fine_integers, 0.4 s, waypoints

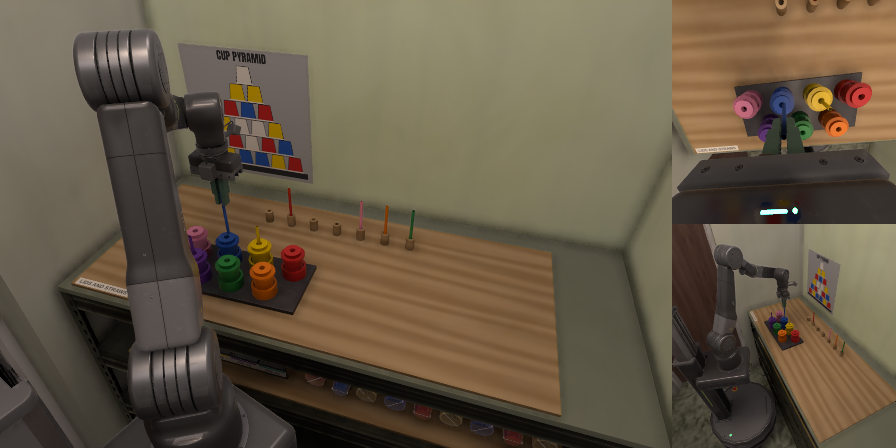R 450 322 211, 0 0 -100, 29 -96 0, 7. Base. Camera -145 -439 826, 65 47 -60, 58 -82 -1
44999,32240,21121,-31078,-4562,-28,707,0,0,0

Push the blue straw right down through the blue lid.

44432,32567,21139,-31047,-4558,37,695,6,-2,1
